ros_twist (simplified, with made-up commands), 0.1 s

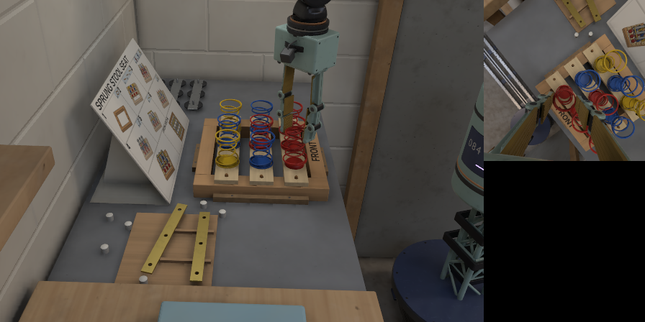R 711 -5 1011, 0 0 -100, 47 -88 0, 59. Base. Camera 1137 931 1575, -24 -80 -55, -96 28 2

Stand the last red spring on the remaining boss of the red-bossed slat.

twist: {linear: {x: 0.005, y: 0.008, z: -0.019}, angular: {x: 0.00, y: 0.00, z: 0.00}}
gripper: {position: 0.056}
cmd_vel: {linear: {x: 0.000, y: 0.000}, angular: {z: 0.00}}
